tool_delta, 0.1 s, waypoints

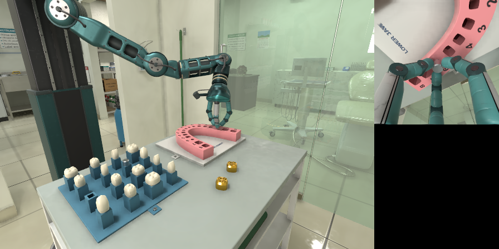R 121 255 761, 0 100 -1, 30 1 95, 16, tips 0 -15 153, 16 9 153, -14 8 152. Base. Camera 321, -1 32 95, 100 2 0

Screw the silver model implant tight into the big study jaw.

R499502501499500457505t500498499i502501499m498501500 B500500500
